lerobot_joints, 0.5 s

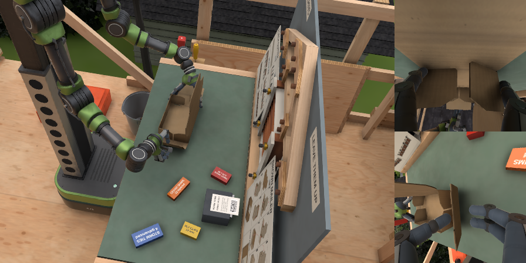R joints 33 6 77 74 -102 64, 513 -271 133, 36 51 -78, -6 -83 -56, 29, tips 0 -23 129, 12 23 131, -12 23 130. L joints 3 7 63 66 -47 148, 533 75 48, -6 -72 -69, 99 -12 4, 126, tips 0 80 143, 12 -68 148, -12 -82 143. Torso joints 835. Base. Camera 703 -1162 1472, -5 60 -80, 98 16 6
{"right_j1.pos": 32.6, "right_j2.pos": 6.0, "right_j3.pos": 77.0, "right_j4.pos": 74.3, "right_j5.pos": -101.5, "right_j6.pos": 63.8, "right_grip.pos": 23, "right_thumb_x.pos": 0.0, "right_thumb_y.pos": -23.4, "right_thumb_z.pos": 129.3, "right_index_x.pos": 11.5, "right_index_y.pos": 22.7, "right_index_z.pos": 130.9, "right_middle_x.pos": -11.5, "right_middle_y.pos": 23.1, "right_middle_z.pos": 130.4, "left_j1.pos": 3.4, "left_j2.pos": 7.4, "left_j3.pos": 63.1, "left_j4.pos": 66.1, "left_j5.pos": -46.5, "left_j6.pos": 148.0, "left_grip.pos": 100, "left_thumb_x.pos": 0.0, "left_thumb_y.pos": 80.3, "left_thumb_z.pos": 142.6, "left_index_x.pos": 11.5, "left_index_y.pos": -68.2, "left_index_z.pos": 148.3, "left_middle_x.pos": -11.5, "left_middle_y.pos": -81.8, "left_middle_z.pos": 142.6, "t1.pos": 835.1, "forward.pos": 0.0, "left.pos": 0.0, "turn_left.pos": 0.0}

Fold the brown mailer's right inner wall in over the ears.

{"right_j1.pos": 33.5, "right_j2.pos": 12.4, "right_j3.pos": 53.5, "right_j4.pos": 76.0, "right_j5.pos": -100.7, "right_j6.pos": 49.7, "right_grip.pos": 23, "right_thumb_x.pos": 0.0, "right_thumb_y.pos": -23.8, "right_thumb_z.pos": 129.5, "right_index_x.pos": 11.5, "right_index_y.pos": 22.5, "right_index_z.pos": 131.0, "right_middle_x.pos": -11.5, "right_middle_y.pos": 22.5, "right_middle_z.pos": 130.1, "left_j1.pos": 3.2, "left_j2.pos": 7.5, "left_j3.pos": 62.8, "left_j4.pos": 66.2, "left_j5.pos": -46.3, "left_j6.pos": 147.8, "left_grip.pos": 98, "left_thumb_x.pos": 0.0, "left_thumb_y.pos": 71.6, "left_thumb_z.pos": 146.3, "left_index_x.pos": 11.5, "left_index_y.pos": -68.1, "left_index_z.pos": 148.4, "left_middle_x.pos": -11.5, "left_middle_y.pos": -67.0, "left_middle_z.pos": 148.4, "t1.pos": 835.0, "forward.pos": 0.0, "left.pos": -0.1, "turn_left.pos": 0.0}
